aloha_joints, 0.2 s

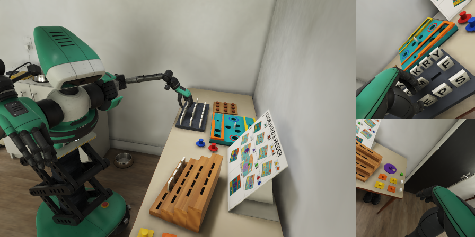R joints 32 114 25 107 112 -86 26, 438 -348 366, 0 0 -100, 100 0 0, 96, tips 15 -12 123, 21 106 124, 4 106 125, -13 107 122, -28 104 102. L joints 128 130 -96 117 72 -66 5, 346 613 88, 4 12 -99, -94 -34 -8, 20, tips 15 -30 124, 24 -64 126, 7 -64 125, -10 -40 66, -22 -39 59. Torso joints 131. Base. Camera 972 -601 755, -42 77 -48, 86 51 7
[2.242, 2.275, -1.678, 2.038, 1.264, -1.143, 0.091, 0.21, 0.015, -0.030, 0.124, 0.024, -0.064, 0.126, 0.007, -0.064, 0.125, -0.010, -0.040, 0.066, -0.022, -0.039, 0.059, 0.557, 1.998, 0.443, 1.867, 1.963, -1.494, 0.451, 1.00, 0.015, -0.012, 0.123, 0.021, 0.106, 0.124, 0.004, 0.106, 0.125, -0.013, 0.107, 0.122, -0.028, 0.104, 0.102, 0.131, 0.000, 0.000, 0.000]

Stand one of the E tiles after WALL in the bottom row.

[2.233, 2.286, -1.711, 2.040, 1.248, -1.105, 0.095, 0.21, 0.015, -0.029, 0.124, 0.024, -0.065, 0.126, 0.007, -0.064, 0.126, -0.010, -0.040, 0.066, -0.021, -0.039, 0.059, 0.557, 1.997, 0.443, 1.867, 1.962, -1.494, 0.451, 1.00, 0.015, -0.012, 0.123, 0.021, 0.106, 0.124, 0.004, 0.106, 0.125, -0.013, 0.107, 0.122, -0.028, 0.104, 0.102, 0.131, 0.000, 0.000, 0.000]
